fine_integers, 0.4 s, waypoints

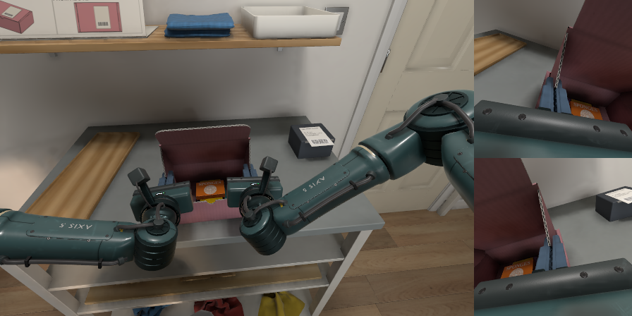R 527 -98 936, 98 -6 -21, -7 -100 -3, 2. L 527 97 936, 98 5 -21, 6 -100 5, 2. Base. Head -8 38. Camera 115 -12 1301, 78 -11 -62, -14 -99 0
52718,-9775,93596,24237,-1141,19586,212,52724,9656,93571,24393,1235,19678,210,0,0,0,-1386,6634

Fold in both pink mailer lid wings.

52257,-9871,92671,23400,-940,20653,0,52409,9784,92550,23517,1148,20770,16,9,1,-1,-1380,6634
